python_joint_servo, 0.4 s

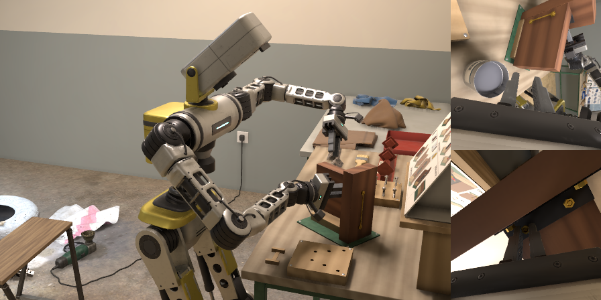R joints 51 12 -86 99 -28 -37 9, 454 179 970, 65 75 -9, -30 15 -94, 12. L joints 98 102 -104 97 138 -78 -24, 336 405 1007, 21 -74 -64, -29 -67 68, 24. Torso joints 426. Base. Camera 880 -1400 1667, -45 83 -33, 88 47 0
right.servo_j([0.889, 0.206, -1.502, 1.730, -0.485, -0.645, 0.166])
right.gripper.move(0.012)
left.servo_j([1.714, 1.778, -1.813, 1.695, 2.412, -1.357, -0.425])
left.gripper.move(0.024)
torso.move(0.426)
base.move(0.000, 0.000, 0.000)

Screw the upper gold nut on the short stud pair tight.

right.servo_j([0.906, 0.191, -1.625, 1.642, -0.935, -0.684, 0.016])
right.gripper.move(0.027)
